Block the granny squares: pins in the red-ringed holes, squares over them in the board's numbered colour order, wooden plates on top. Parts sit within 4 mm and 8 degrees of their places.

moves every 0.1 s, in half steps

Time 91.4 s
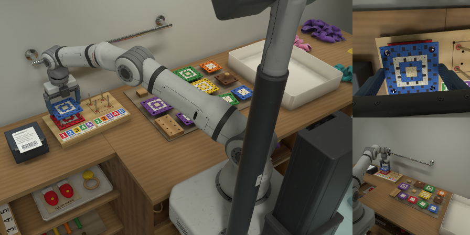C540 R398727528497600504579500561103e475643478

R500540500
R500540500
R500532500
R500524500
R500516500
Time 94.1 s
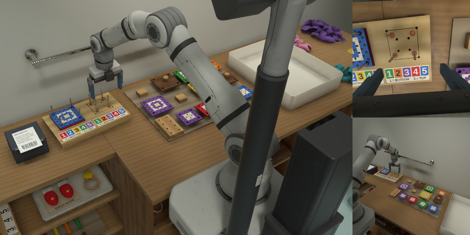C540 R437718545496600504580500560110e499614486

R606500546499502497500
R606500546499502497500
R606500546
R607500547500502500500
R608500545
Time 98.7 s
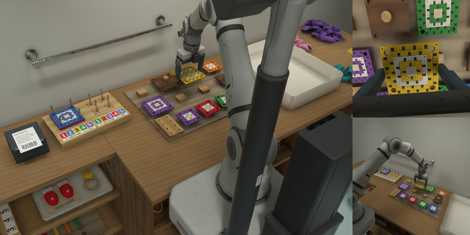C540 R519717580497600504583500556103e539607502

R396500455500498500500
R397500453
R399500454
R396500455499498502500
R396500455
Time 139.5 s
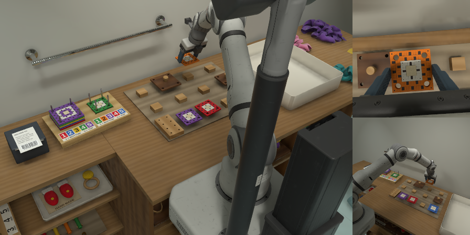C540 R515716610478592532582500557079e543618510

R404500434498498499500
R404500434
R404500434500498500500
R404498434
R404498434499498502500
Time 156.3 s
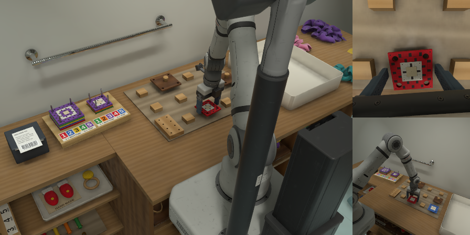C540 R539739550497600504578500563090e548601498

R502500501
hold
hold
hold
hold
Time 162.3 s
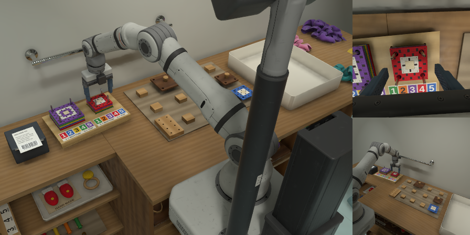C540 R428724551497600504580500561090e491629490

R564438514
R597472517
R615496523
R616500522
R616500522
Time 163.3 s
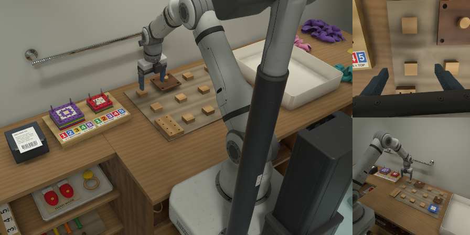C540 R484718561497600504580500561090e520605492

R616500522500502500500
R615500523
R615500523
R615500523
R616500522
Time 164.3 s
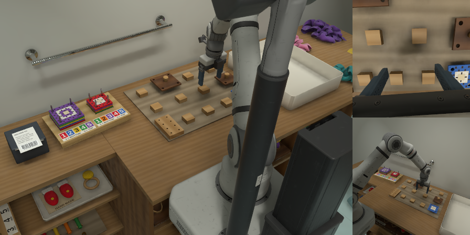C540 R544719572496600504580501560090e550601498

R615500523
R615502523
R616504522499502497500
R611510521
R594536518
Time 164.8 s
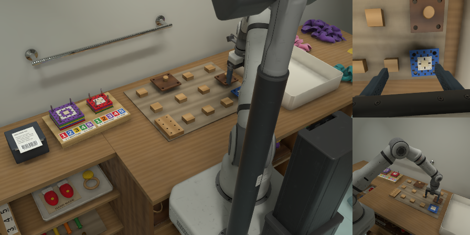C540 R573720577497600503581501559090e565604501

R572560513500500500500
R540564508
R517550503
R502528501
hold
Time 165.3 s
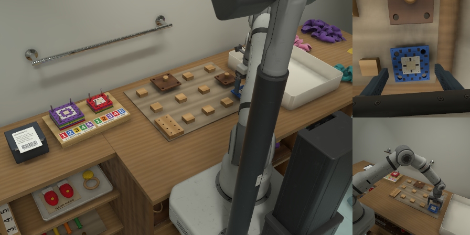C540 R581733579497600503580501559090e571613507

hold
hold
hold
R498512499
R497524501
R497530501
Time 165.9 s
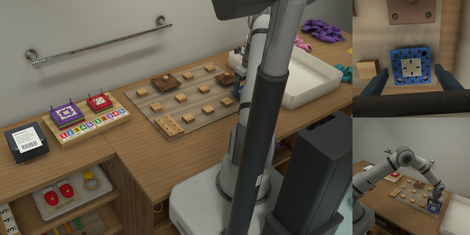C540 R580736579497600503581501559090e571615508

R499526502
R500516500
hold
hold
R500498500500500500479
hold
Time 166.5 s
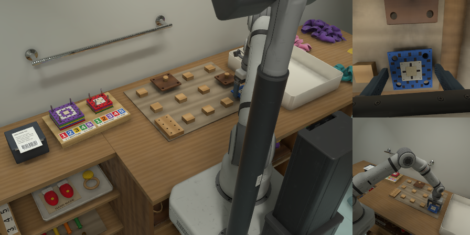C540 R580739579497600503581501559090e571617509

hold
R500500500
hold
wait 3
R500482500
R498458499
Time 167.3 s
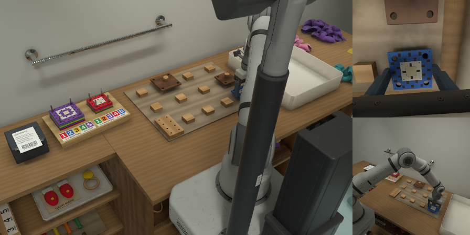C540 R580738579497600503581501559079e571616509

R494428499
R484412495
R456416492
R425436484
R400466479
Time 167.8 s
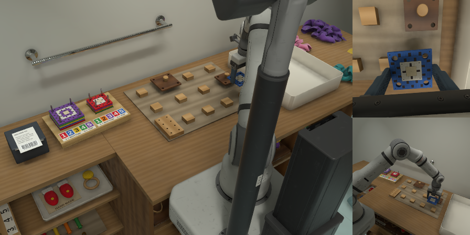C540 R572719577497600504581500559079e565604501

R390490477
R387500478
R387500478
R385500477
R385500477
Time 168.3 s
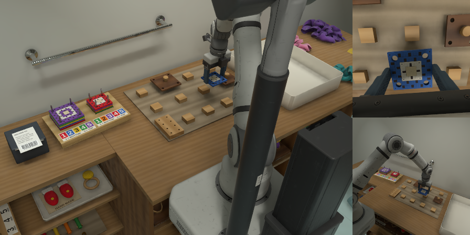C540 R543717572497600503581500559079e551600497

R387500478
R387498478
R387500478
R387500478500498500500
R387500478
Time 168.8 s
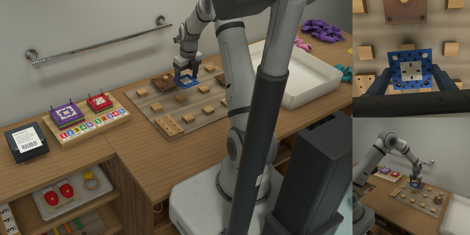C540 R513717566498600503580500560079e536601495

R388500476
R388500476
R385498477
R385498477
R387500478
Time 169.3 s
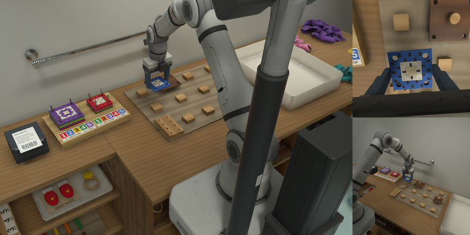C540 R483717561498600503580500560079e521604492

R387500478
R387500478
R387500478
R387500478
R388500476
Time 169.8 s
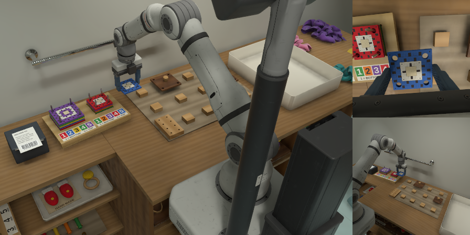C540 R454718555498600503580500560079e506613490

R388498476
R391500478499498502500
R399504480
R431518486
R465528492502500501500
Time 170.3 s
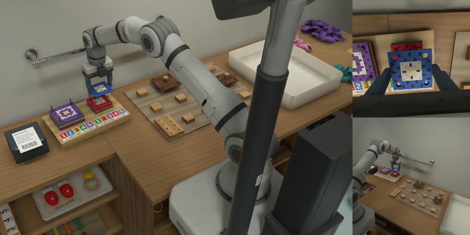C540 R428719550498600503579500561079e492626489

R489522498
hold
hold
hold
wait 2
R500508500
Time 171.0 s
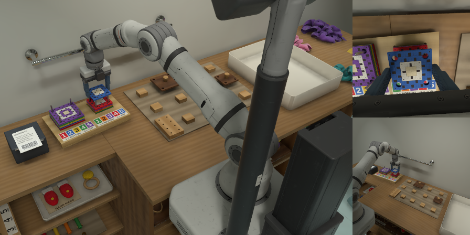C540 R426722550497600503580500561079e491628489

R500518500
R501526498
R501530498
R500530500
R500530500
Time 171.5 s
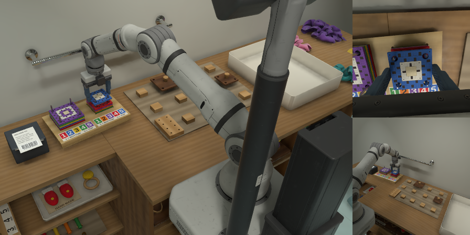C540 R426728550497600503580500561079e490631490

R500524500
R501518498
R500508500
hold
hold
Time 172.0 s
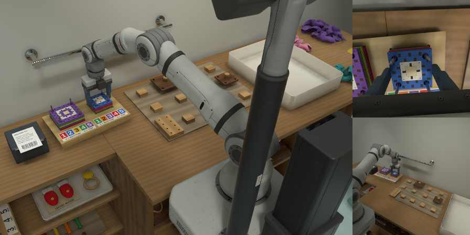C540 R427732550497600503580500561079e489633490

R500500500500500500511
hold
hold
hold
R500498500
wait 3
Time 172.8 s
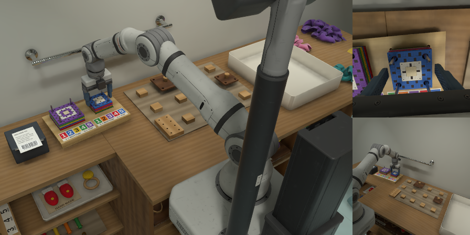C540 R427732550497600503580500561090e489633490

R500482500
R502462501500500500460
R512436507500500500460
R527428517500500500460
R552446537502502501500
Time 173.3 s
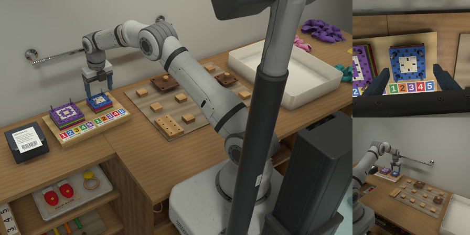C540 R429721552497600503579500561080e492627490

R578476553502502501460
R591496563502502501467
R592500564502502501500
R592500561502504501500
R591500563
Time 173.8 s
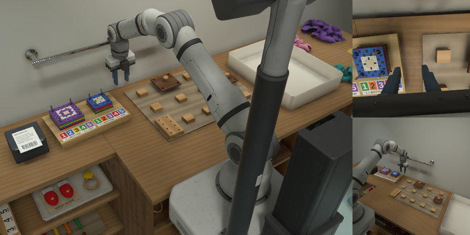C540 R451718567496600505581500559038e505621496

R591502563502502501500
R591502563502502501500
R591500563
R591500563502502501500
R591502563502504501500
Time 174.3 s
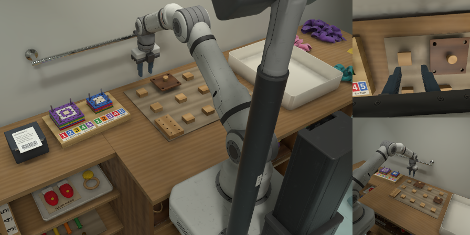C540 R475719583495600506582501557038e517621504

R592504561
R583516556503502499500
R569530547503502499500
R542538531
R518538513
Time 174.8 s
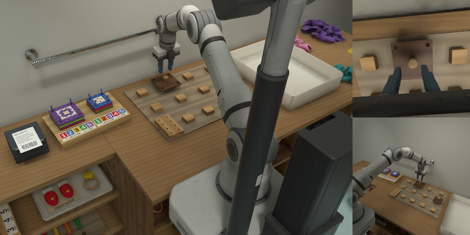C540 R493723595494600507583500556038e526627511

R503524502
R500508500
hold
hold
R497516498
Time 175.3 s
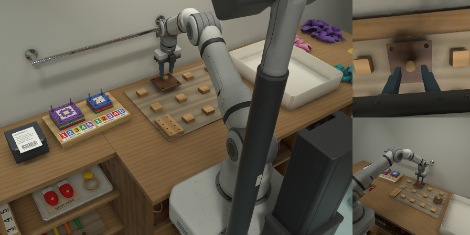C540 R494727596495600508583500556038e526629512

R497532498
R497542498
R499536502
R500522500
hold
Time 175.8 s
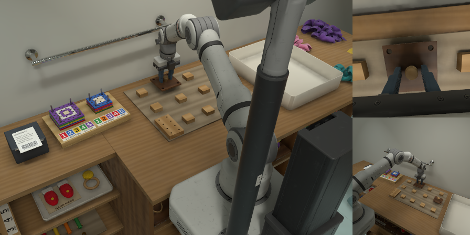C540 R494736596495600508583500556038e525633514

hold
R500498500500500500475
hold
R500500500
hold
hold
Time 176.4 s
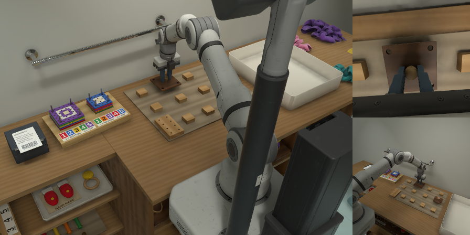C540 R494736596495600508583500556023e525634514

hold
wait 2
R500482500
R500460500
R498428496
R490412489
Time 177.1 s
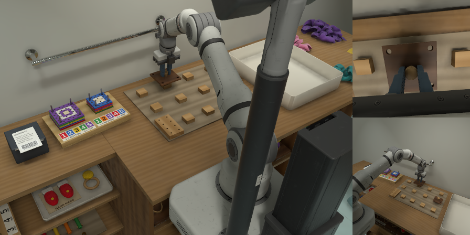C540 R493726595495600508583500556023e526629512

R465414474
R440436456
R419466441500498500500
R410486436
R409498435
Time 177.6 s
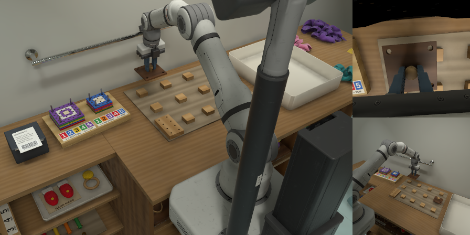C540 R475714583495600508583500556023e519619503

R409498435500498500500
R408500432
R408500432499498502500
R407498434499498502500
R409498435
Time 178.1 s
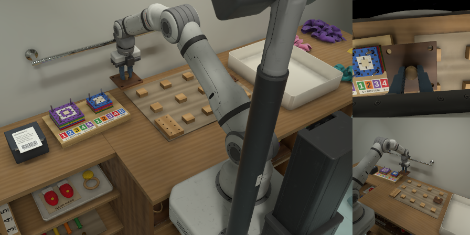C540 R451714566494600508582500557023e507617495

R407498434500498500500
R407500434
R409500435500498500500
R410500433
R410498433499498502500
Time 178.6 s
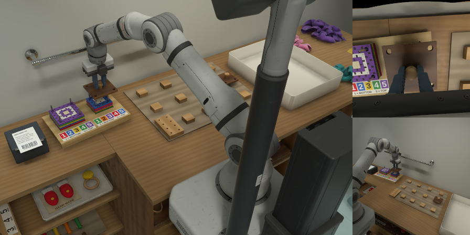C540 R427714549495600508581500559023e494620486

R407498434499498502500
R409500435
R409500435500498500500
R413500435
R421504442500498500500
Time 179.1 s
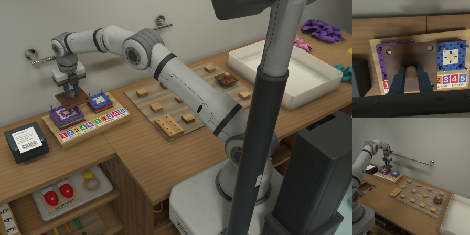C540 R403714532495600507580500560023e482629479

R444516461
R470528479
R491522492
hold
R502498501
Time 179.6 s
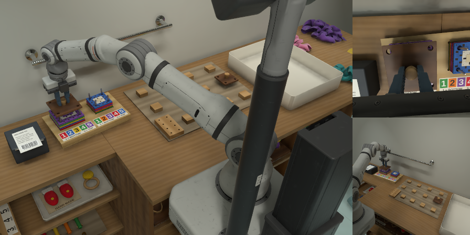C540 R397719528495600507580500560023e477636476

hold
hold
hold
R501506498500498500500
R503516499
R503524499
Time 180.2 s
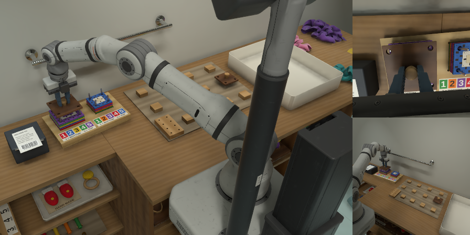C540 R398720528495600507579500561023e477636476

R500524500
R500524500
R500524500
R500522500
R500516500
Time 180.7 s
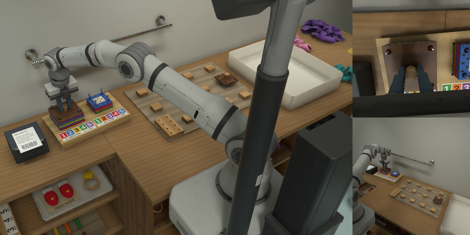C540 R398727528495600507579500561023e476639477

hold
hold
hold
R501500498500500500516
hold
hold
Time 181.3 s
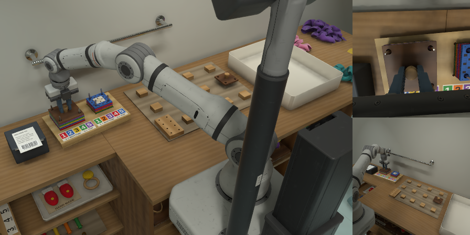C540 R398728528495600507579500561027e476640477

R500500500
hold
hold
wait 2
R502480501
R508462502
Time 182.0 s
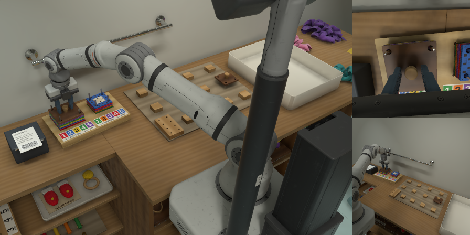C540 R398727528495600507579500561039e476639477

R529450513
R557454526
R581470540
R597488545498502499500
R603500549
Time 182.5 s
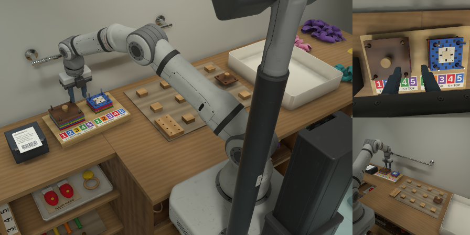C540 R413718535494600507580500561039e486624480

R603500549
R604500548
R603500547498502499500
R602500548
R603500549
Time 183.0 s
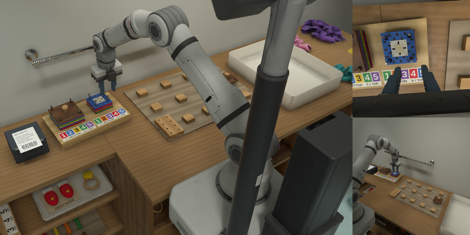C540 R440718548495600506580501559039e500614486

R603500549
R602500548
R602500548499502497500
R603500549
R603500549
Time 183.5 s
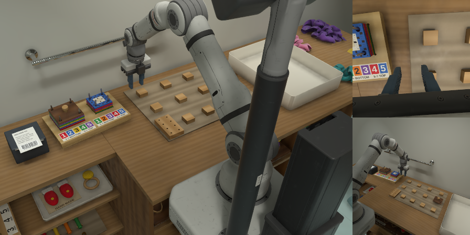C540 R467718560495600505581500559039e513609492

R602500548500502500500
R602500548
R603500549
R603500549498502499500
R602500548
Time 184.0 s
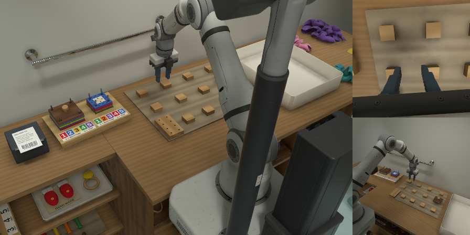C540 R494718573495600505582501558039e527608498

R602502548
R602502548
R603500549501502498500
R603498549
R603500547499502497500
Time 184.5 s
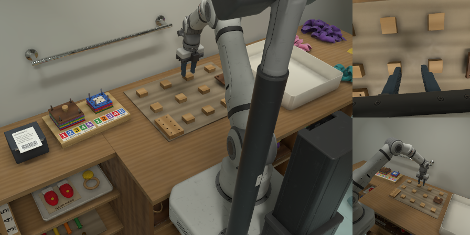C540 R521719585496600505582501557039e540611505

R602502548
R602500548
R603500549
R603500549500502500500
R600504547
